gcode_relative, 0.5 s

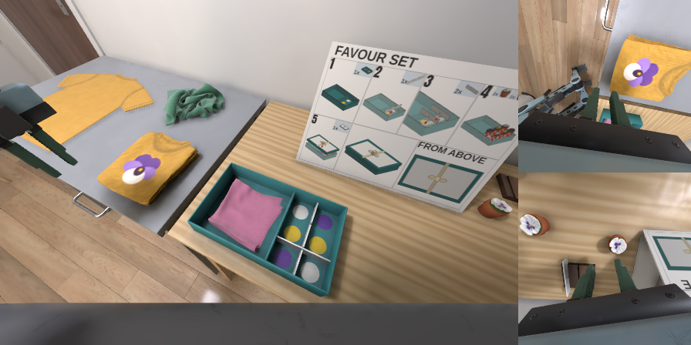R 428 -596 95, 2 2 -100, 14 99 2, 36. L 428 357 171, -7 -15 -99, 90 -43 0, 20. Base. Head 0 53. Camera 215 0 432, 60 0 -80, 0 -100 0

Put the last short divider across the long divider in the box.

T1 G91 G1 X37.8 Y-103.4 Z-0.2 A0.0 B-0.1 C-14.3 S35.7
